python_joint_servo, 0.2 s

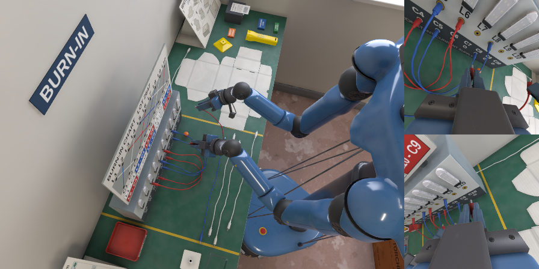R joints 4 4 116 13 -73 14, 600 -207 971, 74 16 -66, -13 -92 -37, 11. L joints -33 8 102 -17 -63 53, 579 -38 921, 74 -17 -65, 14 -91 39, 10. Torso joints 686. Base. Camera 437 434 2066, 10 -42 -90, -96 -27 2
right.servo_j([0.077, 0.071, 2.023, 0.229, -1.269, 0.251])
right.gripper.move(0.011)
left.servo_j([-0.574, 0.137, 1.772, -0.297, -1.097, 0.917])
left.gripper.move(0.010)
torso.move(0.686)
base.move(0.000, 0.000, 0.000)

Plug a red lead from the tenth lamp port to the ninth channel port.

right.servo_j([0.117, 0.109, 1.943, 0.367, -1.264, 0.123])
right.gripper.move(0.000)
left.servo_j([-0.584, 0.194, 1.646, -0.200, -0.985, 0.844])
left.gripper.move(0.000)
